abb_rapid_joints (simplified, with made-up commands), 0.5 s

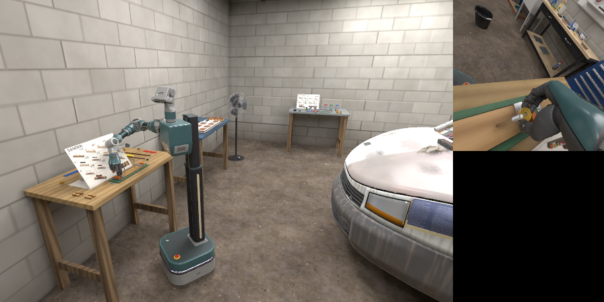R joints 74 73 -89 118 107 -53 -50, 403 -172 46, -1 0 -100, 11 99 0, 18, tips 14 30 124, 25 63 125, 5 63 125, -9 41 58, -21 40 52. Torso joints 696. Base. Camera 596 1578 768, -50 -80 -33, -85 53 0
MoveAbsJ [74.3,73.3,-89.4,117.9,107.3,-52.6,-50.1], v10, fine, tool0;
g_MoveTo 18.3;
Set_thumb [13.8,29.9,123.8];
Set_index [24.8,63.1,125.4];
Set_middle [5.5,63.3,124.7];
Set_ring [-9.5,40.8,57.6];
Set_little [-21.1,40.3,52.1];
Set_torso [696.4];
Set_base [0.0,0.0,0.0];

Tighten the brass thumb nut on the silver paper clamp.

MoveAbsJ [73.8,76.6,-90.2,123.1,96.7,-45.7,-31.1], v50, fine, tool0;
g_MoveTo 4.1;
Set_thumb [18.9,42.8,120.3];
Set_index [22.5,54.1,122.9];
Set_middle [5.5,57.3,122.7];
Set_ring [-10.4,42.0,56.4];
Set_little [-20.9,40.7,51.8];
